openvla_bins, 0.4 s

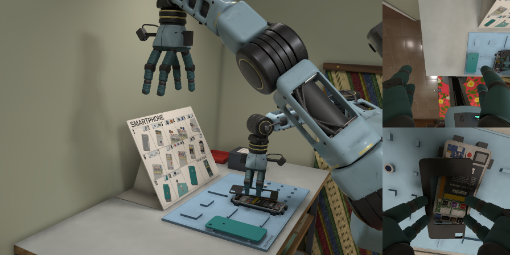R 206 209 1241, -5 98 21, -28 19 -94, 56, tips 19 -36 119, 19 36 119, -19 36 119, -19 -36 120. L -47 -90 841, -5 98 20, 48 -16 86, 112, tips 19 66 131, 19 -66 131, -19 -66 131, -19 66 131. Base. Camera 497, 5 -98 -21

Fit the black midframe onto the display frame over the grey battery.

134 139 116 125 157 134 93 128 128 128 128 128 128 128 128 128 128 128 128 128 128 128 128 128 128 255 128 128 128 128 128 128 128 128 128 128 128 128 128 128 128
